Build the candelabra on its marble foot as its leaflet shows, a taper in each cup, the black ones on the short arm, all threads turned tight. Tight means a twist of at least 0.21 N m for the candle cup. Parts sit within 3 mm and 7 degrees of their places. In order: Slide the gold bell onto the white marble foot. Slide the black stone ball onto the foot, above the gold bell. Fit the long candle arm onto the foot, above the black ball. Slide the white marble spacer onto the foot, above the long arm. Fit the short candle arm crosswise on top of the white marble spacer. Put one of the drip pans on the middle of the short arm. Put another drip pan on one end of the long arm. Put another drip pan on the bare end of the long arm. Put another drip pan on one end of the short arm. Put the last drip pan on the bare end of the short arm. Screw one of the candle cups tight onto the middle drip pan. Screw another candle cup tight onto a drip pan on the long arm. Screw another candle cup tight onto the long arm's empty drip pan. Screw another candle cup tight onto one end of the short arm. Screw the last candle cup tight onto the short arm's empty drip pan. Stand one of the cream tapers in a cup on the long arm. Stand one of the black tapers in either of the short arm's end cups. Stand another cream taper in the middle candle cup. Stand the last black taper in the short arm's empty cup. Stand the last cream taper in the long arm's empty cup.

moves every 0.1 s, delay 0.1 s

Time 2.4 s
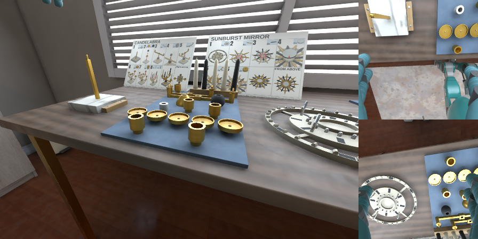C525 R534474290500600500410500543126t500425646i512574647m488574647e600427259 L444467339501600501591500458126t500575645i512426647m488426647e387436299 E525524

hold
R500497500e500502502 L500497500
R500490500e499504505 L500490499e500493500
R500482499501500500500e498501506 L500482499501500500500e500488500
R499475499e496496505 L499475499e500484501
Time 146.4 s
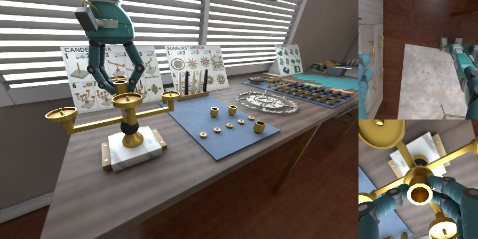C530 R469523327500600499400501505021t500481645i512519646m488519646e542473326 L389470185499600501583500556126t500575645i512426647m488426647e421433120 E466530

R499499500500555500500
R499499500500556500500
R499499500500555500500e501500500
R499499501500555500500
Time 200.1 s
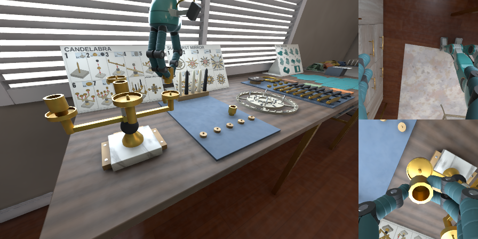C530 R495516343500600500446500416021t500482645i512520647m488520646e567470328 L389470185499600501583500556126t500575645i512426647m488426647e421432120 E466530

R501503499499500501500
R502505498498500501500
R503506498497500500500
R503506498497500500500
R502506499498500500500
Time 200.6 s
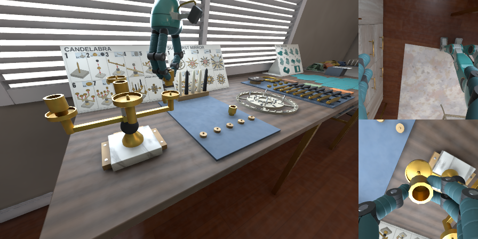C530 R496518343499600497446497416021t500482645i512520647m488520646e568472328 L389470185499600501583500556126t500575645i512426647m488426647e421432120 E466530

R501506500499500500500
R501507500
R500507500
R500507500
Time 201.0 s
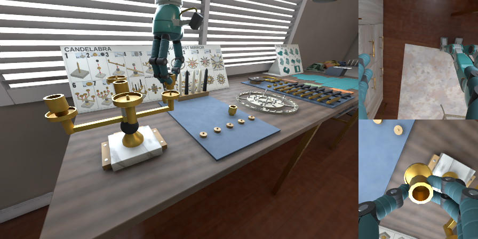C530 R496521342499600495446496416021t500482645i512520647m488520646e568473328 L389470185499600501583500556126t500575645i512426647m488426647e421432120 E466530

R500506500t500528486i500474488m500475489
R500506499
R500506499
R500504500
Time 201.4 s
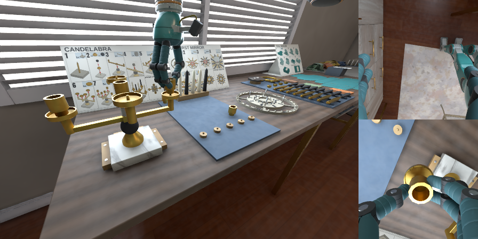C530 R496524342499600495446496416021t500482645i512520646m488520646e568474328 L389470185499600501583500556126t500575645i512426647m488426647e421432120 E466530

hold
hold
R500501500500512500500
R500501499500525500500e503498500
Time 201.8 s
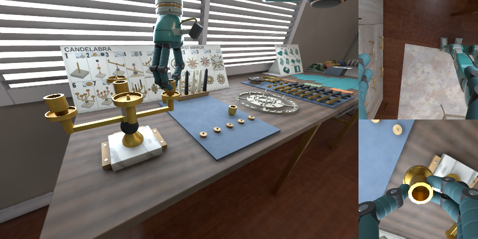C530 R496525342499600495445496417021t500482645i512520646m488519646e568475328 L389470185499600501583500556126t500575645i512426647m488426647e421432120 E466530

R500500499500539500500
R500500499499549500500
R501501499499554500500
R500501498500555500500
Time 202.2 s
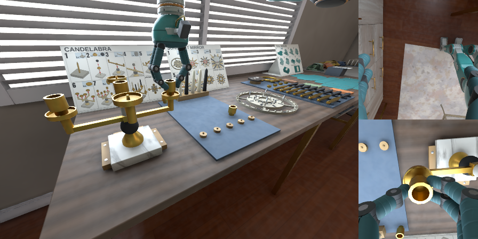C530 R497525342497600496407496465021t500482645i512519646m488519646e570475328 L389470185499600501583500556126t500575645i512426647m488426647e421432120 E466530

R500500498500555500500
R500500498500555500500e503499499
R499501498500555500500
R499500498500555500500
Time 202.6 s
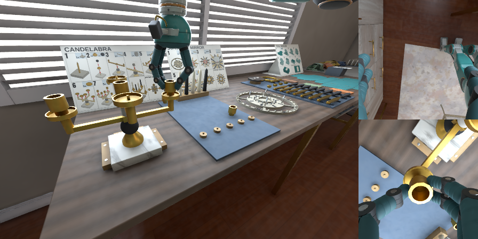C530 R497525341495600501411496545021t500482645i512520646m488519646e572475327 L389470185499600501583500556126t500575645i512426647m488426647e421432120 E466530

R499501498499556500500
R498501499499556500500
R498501500500555500500
R498500499500555500500e495500501
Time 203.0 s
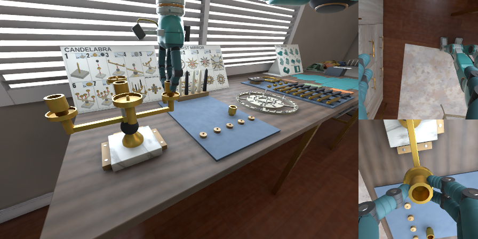C530 R496525341497600503473496596021t500482645i512519646m488519646e571477327 L389470185499600501583500556126t500575645i512426647m488426647e421433120 E466530

R498500499500555500500
R498501500500555500500
R498501501500556500500
R498501501500556500500
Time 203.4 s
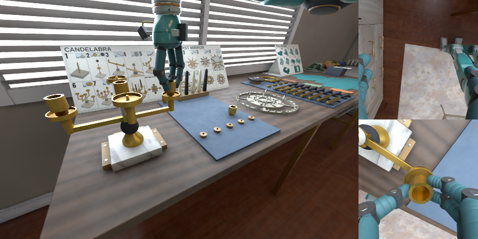C530 R496525341501600505552496585021t500482645i512520646m488520646e568477327 L389470185499600501583500556126t500575645i512426647m488426647e421432120 E466530

R498501501500556500500
R498501501500552500500e494502500
R499501501500538500500
R499500501500521500500
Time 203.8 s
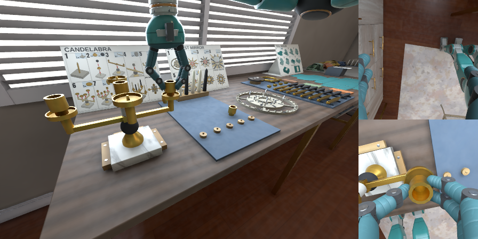C530 R495525341504600503597496524021t500482645i512520646m488520646e566479327 L389470185499600501583500556126t500575645i512426647m488426647e421432120 E466530

R499501500500509500500
R499501500500503500500
hold
hold
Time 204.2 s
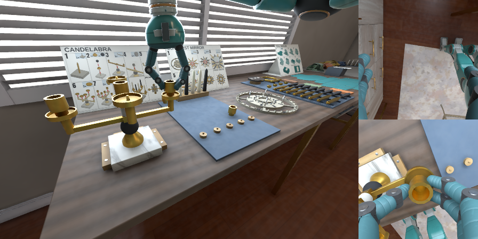C530 R495525341504600502599496511021t500482645i512520646m488520646e565480327 L389470185499600501583500556126t500575645i512426647m488426647e421433120 E466530

R500500500
hold
hold
hold
R500500500
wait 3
R500501500500497500500t500520492i500481493m500482494
R500501500500494500500t500506498i500494498m500495498
R500501500500490500500t500499500i500501500m500501500
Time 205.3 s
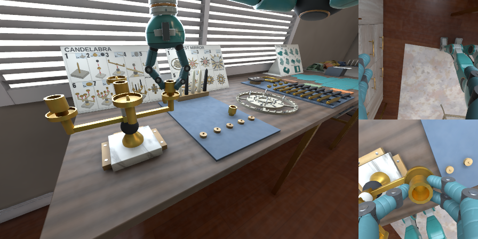C530 R495525341504600502599496513021t500482645i512520646m488519646e565480327 L389470185499600501583500556126t500575645i512426647m488426647e421433120 E466530

R500501500500486500500t500498500i500502500m500502500
R501501499500477500500t500497500i500503500m500503500
R501501499500468500500t500496500i500503500m500504500
R501500499500458500500t500493500i500505500m500506500
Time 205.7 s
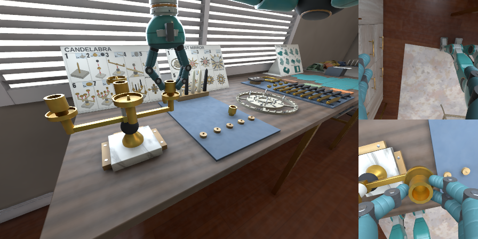C530 R496525341503600503594496535027t500478645i512523647m488522646e566479327 L389470185499600501583500556126t500575645i512426647m488426647e421433120 E466530

R501500500499450500500i500503500m500504500
R501500500499446500500m500502500
R502500500499445500500t500499500
R501500500499445500500e506494500
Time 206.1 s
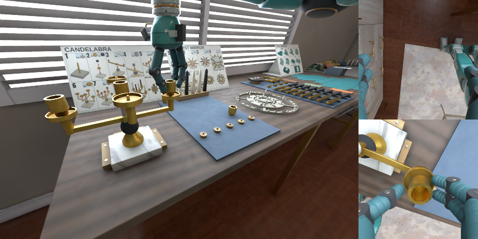C530 R496525341501600504548497588038t500472645i512527647m488527646e568478327 L389470185499600501583500556126t500575645i512426647m488426647e421433120 E466530

R501500500499445500500
R501499501500445500500
R501500501500445500500
R501500501500445500500
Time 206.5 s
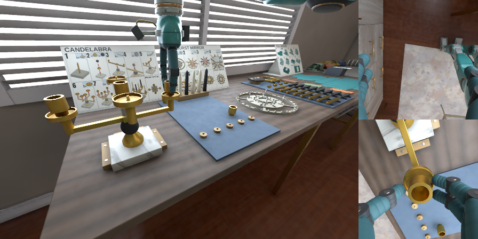C530 R496525341499600502468498595038t500472645i512527647m488527646e570477327 L389470185499600501583500556126t500575645i512426647m488426647e421433120 E466530

R500500500500445499500
R500500500500444499500
R500500501500445499500e499495501
R500500501500445499500
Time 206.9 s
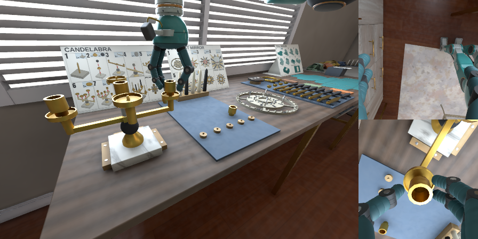C530 R497525341499600500409499540038t500472645i512527647m488527646e570476327 L389470185499600501583500556126t500575645i512426647m488426647e421433120 E466530

R500500501500445499500
R500500501500444500500
R500500501501445500500
R500500501501445500500
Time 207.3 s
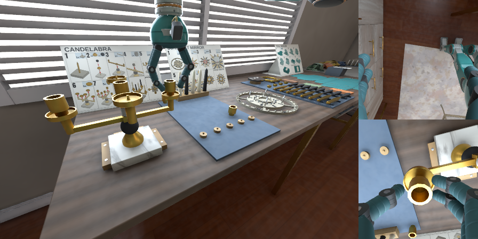C530 R497525342500600499408499460038t500472645i512527647m488527646e569474328 L389470185499600501583500556126t500575645i512426647m488426647e421432120 E466530

R499500501500445500500e500496500
R499500500500445500500
R499500500500445500500
R499501500500445500500
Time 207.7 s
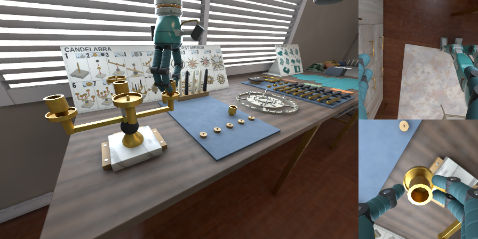C530 R496525342500600500467500405038t500472645i512527647m488527646e569473328 L389470185499600501583500556126t500575645i512426647m488426647e421432120 E466530

R499500500500445500500
R499500500500445501500
R499500499500446501500e500496500
R500500499500449500500
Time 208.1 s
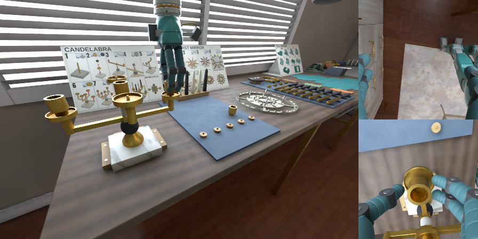C530 R496525342500600499547499412038t500472645i512527647m488527646e568474328 L389470185499600501583500556126t500575645i512426647m488426647e421432120 E466530

R500499500501455500500
R500501500500466500500
R500500500500478500500
R500500500500489500500
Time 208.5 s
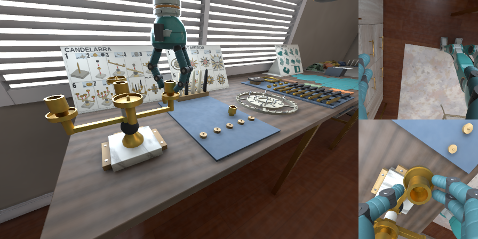C530 R496525342500600500591500459038t500472645i512527647m488527646e568473328 L389471185499600501583500556126t500575645i512426647m488426647e421433120 E466530

R500500500500496500500
hold
hold
R500500500500503500500t500503500i500495500m500496500
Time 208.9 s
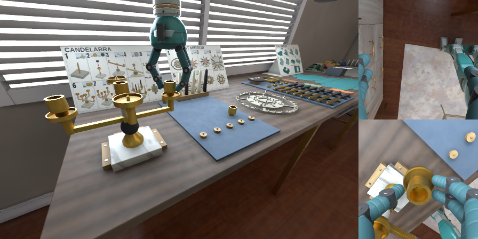C530 R496525342500600500595500469038t500472645i512527647m488527646e568473328 L389470185499600501583500556126t500575645i512426647m488426647e421433120 E466530

R500500500500507500500t500511500i500487500m500488500
R500500500500510500500t500511500
R500500500500514500500t500511500i500494499m500490500
R500500500500522500500t500505498i500495498m500496499
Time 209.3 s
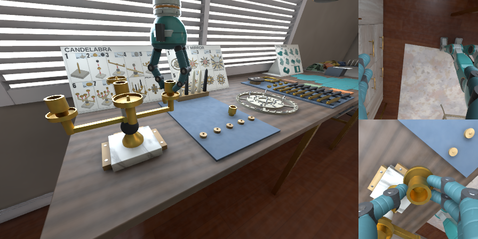C530 R496525342500600500592500461024t500478646i512519648m488520647e568473328 L389470185499600501583500556126t500575645i512426647m488426647e421433120 E466530

R500500500500532500500t500517493i500485494m500487495
R500501500500543500500t500527486i500476490m500478490
R501500500500551500500t500531483i500474488m500476488e501499500
R501500500500554500500t500531484i500473488m500475489
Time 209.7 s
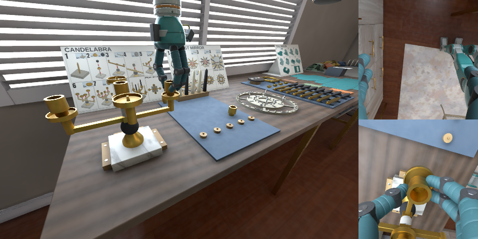C530 R496526342500600500564500423022t500480645i512518647m488519647e568474328 L389470185499600501583500556126t500575645i512426647m488426647e421433120 E466530

R500500500500555500500
R500500500500555500500
R500500500500556500500
R500500500500555500500e501499500
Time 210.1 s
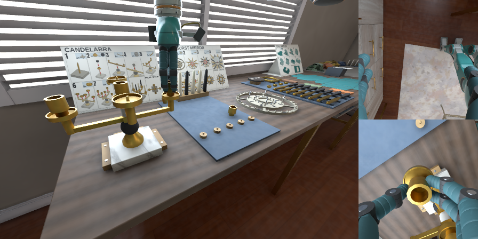C530 R496526342500600500488500401021t500480645i512518647m488518646e569474328 L389470185499600501583500556126t500575645i512426647m488426647e421433120 E466530

R500500499499555500500
R500500499499555500500
R500500499500555500500
R500500499500556500500
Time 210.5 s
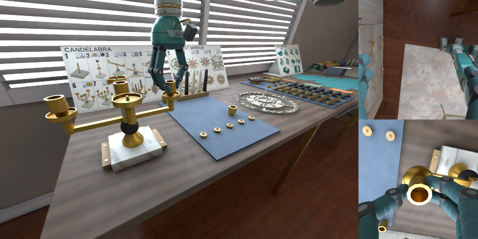C530 R496526341500600500419499441021t500480645i512518647m488518646e569474328 L389470185499600501583500556126t500575645i512426647m488426647e421433120 E466530

R500500499500555500500
R499500500500555500500
R499500500499555500500e498500501
R499500500499556500500
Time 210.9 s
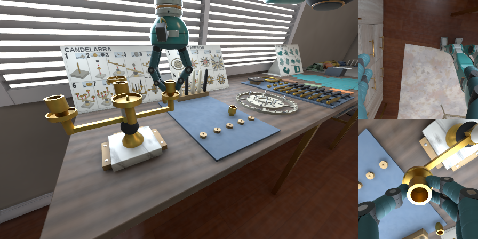C530 R496526341500600501402499520021t500480645i512518647m488518646e569476327 L389470185499600501583500556126t500575645i512426647m488426647e421433120 E466530

R499500499500556500500
R499500499500555500500
R499500500500555500500
R499500500500556500500
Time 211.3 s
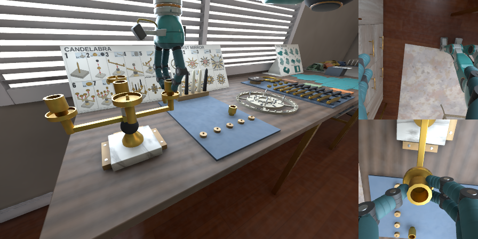C530 R496525341500600501448499585021t500480645i512518647m488519646e569476328 L389470185499600501583500556126t500575645i512426647m488426647e421432120 E466530

R499500500499555500500e499500500
R500500500499555500500
R500500501500555500500
R500500501500555500500
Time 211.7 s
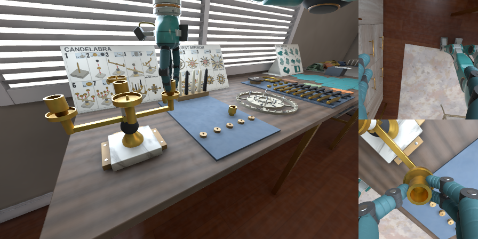C530 R496525341500600500528500596021t500480645i512518647m488518646e568477327 L389470185499600501583500556126t500575645i512426647m488426647e421432120 E466530

R500500501500555500500
R500500500499551500500
R500500500499544500500
R500500500500531500500
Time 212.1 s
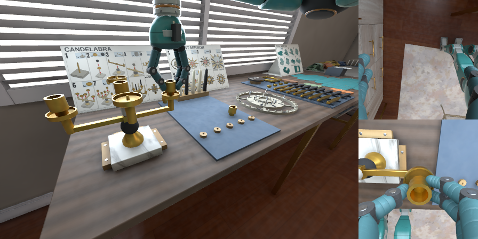C530 R496525341500600500589500546021t500480645i512518647m488518646e568479327 L389470185499600501583500556126t500575645i512426647m488426647e421432120 E466530

R500499501500519500500
R500499500500509500500
R500500500500503500500
hold
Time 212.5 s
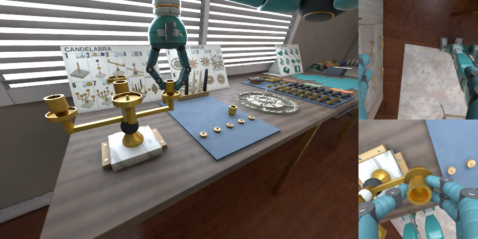C530 R496525341500600500599500515021t500480645i512518647m488518646e567480327 L389470185499600501583500556126t500575645i512426647m488426647e421432120 E466530

hold
R500500500500497500500t500523489i500480492m500481492
R500500500500494500500t500508497i500493498m500493498
R500499500500490500500t500499500i500501500m500501500e501495500
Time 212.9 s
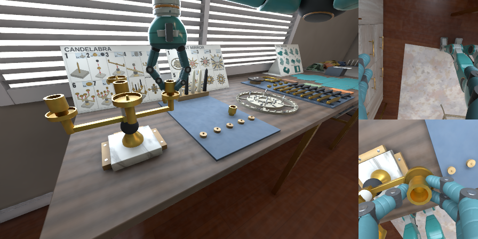C530 R496525341501600500599499516021t500480645i512518647m488518646e567480327 L389470185499600501583500556126t500575645i512426647m488426647e421432120 E466530

R500500500500486500500t500498500i500502500m500502500
R500500499500478501500t500497500i500503500m500503500
R500501499500468500500t500497500i500504500m500504500
R500500499500457500500t500494500i500507499m500507500
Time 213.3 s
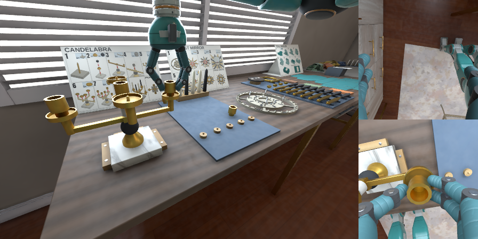C530 R496526341500600500593500538027t500477645i512521647m488521647e568479327 L389471185499600501583500556126t500575645i512426647m488426647e421433120 E466530

R500500499500449500500t500496500m500505500
R501499500500446500500i500503500
R501499500500445500500i500501500
R501500500500445500500
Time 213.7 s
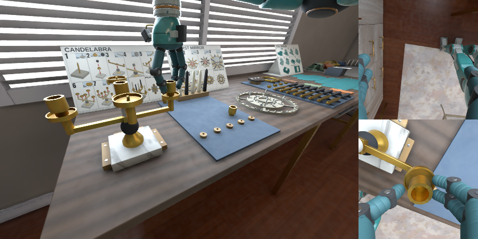C530 R496526341501600500545499589037t500472645i512527646m488526647e568478327 L389470185499600501583500556126t500575645i512426647m488426647e421433120 E466530

R500500499500444501500e503494501
R500500500500445501500
R501500501500445500500
R501500501500445500500
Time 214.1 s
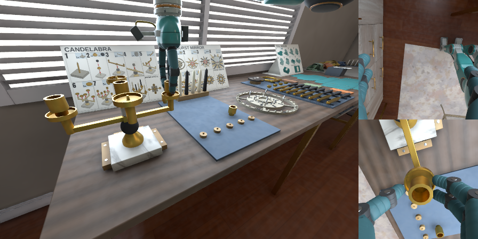C530 R496526341500600500465500594038t500472645i512527647m488527647e569476328 L389470185499600501583500556126t500575645i512426647m488426647e421432120 E466530

R501500500500445500500
R501500500500445500500
R500500501500445500500
R500500501500445500500e500495500
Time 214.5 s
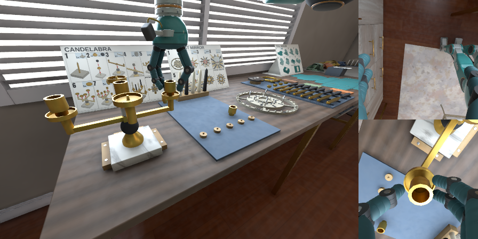C530 R497525341500600500407500537038t500472645i512527647m488527647e569476328 L389470185499600501583500556126t500575645i512426647m488426647e421432120 E466530

R500500501500444500500
R500499501501444500500
R500501500500445500500
R499500501500445500500
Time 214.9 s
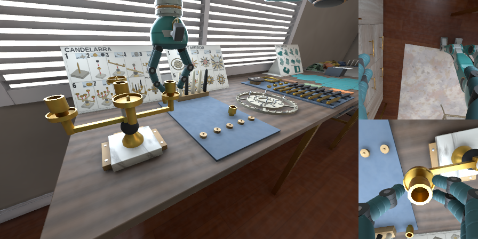C530 R497526342500600500410500456038t500472645i512527647m488527647e569475328 L389470185499600501583500556126t500575645i512426647m488426647e421433120 E466530

R499500501500445500500
R499500500500445501500
R499500500500445501500e500495501
R500500500501445500500
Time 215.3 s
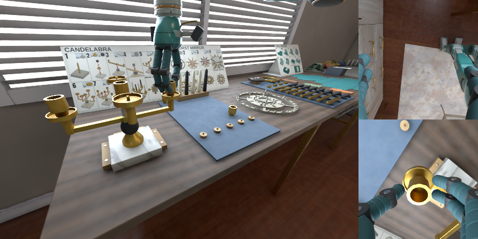C530 R496526342500600499471499404038t500472645i512527647m488527647e569474328 L389470185499600501583500556126t500575645i512426647m488426647e421433120 E466530

R499500500501445500500
R499500500500445500500
R500500500500445500500
R500500499500445500500
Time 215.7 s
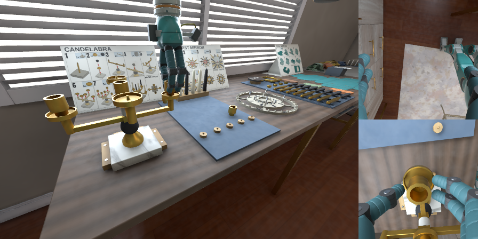C530 R496525342500600500551500414038t500472645i512527647m488527647e568473328 L389470185499600501583500556126t500575645i512426647m488426647e421432120 E466530

R500500499500449500500
R499500499500467500500
hold
R500500500
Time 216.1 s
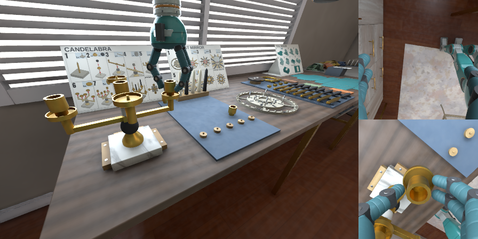C530 R496525341500600500594499465038t500472645i512527647m488527647e568473328 L389470185499600501583500556126t500575645i512426647m488426647e421432120 E466530

hold
Rt500504500i500496500m500496500
R500500500500503500500t500512500i500488500m500488500
R500500500500506500500i500488500m500488500
R500500500500510500500t500505500i500495500m500496500
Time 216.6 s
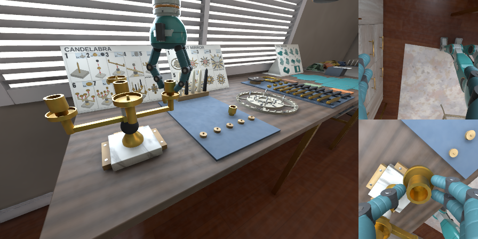C530 R496525341500600500594500465030t500476645i512524647m488523647e568473328 L389470185499600501583500556126t500575645i512426647m488426647e421432120 E466530

R500500500500514500500t500507496i500495497m500496497e500497500
R500501501500522500500t500519491i500486494m500487494
R500500501500532500500t500529484i500478490m500478490
R500500501500543500500
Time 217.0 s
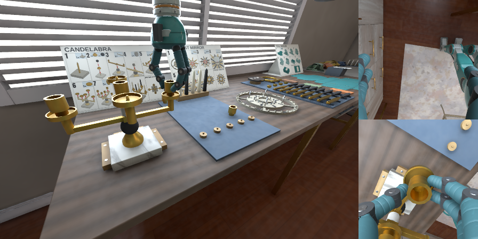C530 R496526341500600500584500445023t500480645i512520646m488519646e568472328 L389470185499600501583500556126t500575645i512426647m488426647e421432120 E466530

R500499501500551500500t500529485i500476490m500477490
R501499501500554500500t500528486
R501500501500555500500
R501500501500555500500e501499500
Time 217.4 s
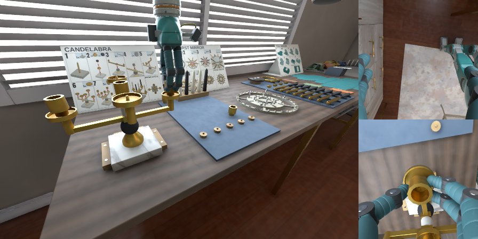C530 R496526342500600500527500404021t500481644i512520646m488519646e568474328 L389470185499600501583500556126t500575645i512426647m488426647e421432120 E466530

R501500501500555500500
R500499500500556500500
R501500500500555500500
R501500500500555500500
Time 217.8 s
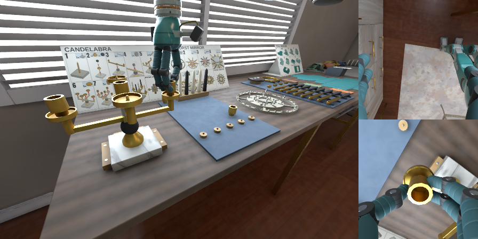C530 R496526342500600500448500415021t500481644i512520646m488519646e569474328 L389470185499600501583500556126t500575645i512426647m488426647e421432120 E466530

R501500500500555500500
R501500500500555500500e500499500
R500500500499556500500
R500499499499555500500
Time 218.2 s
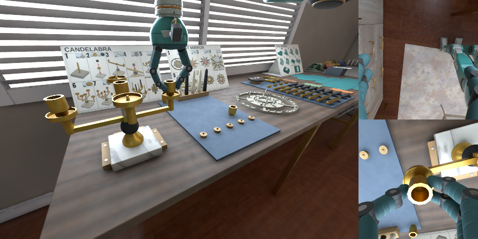C530 R496526342500600500402500481021t500481644i512520646m488519646e569475328 L389470185499600501583500556126t500575645i512426647m488426647e421432120 E466530

R501500499500555500500
R501500499500555499500
R500500499500555499500
R500500500500556500500e500500500
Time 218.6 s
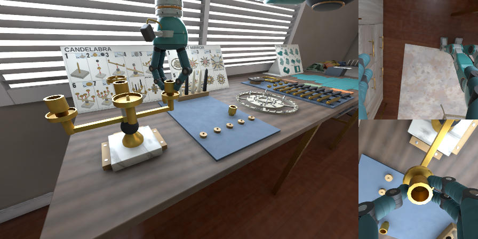C530 R497526341500600500419500559021t500481644i512520646m488519646e569476327 L389470185499600501583500556126t500575645i512426647m488426647e421432120 E466530

R500500500500555500500
R500499500500555500500
R500499500500555500500
R500500500499556500500
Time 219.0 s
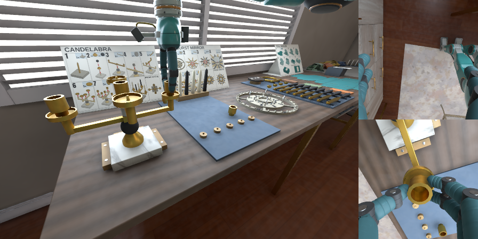C530 R496526341500600501489499599021t500481644i512520646m488519646e569477327 L389470185499600501583500556126t500575645i512426647m488426647e421432120 E466530

R500500500499556500500
R500499500500556500500e500501500
R500499500500555500500
R500499500500554500500
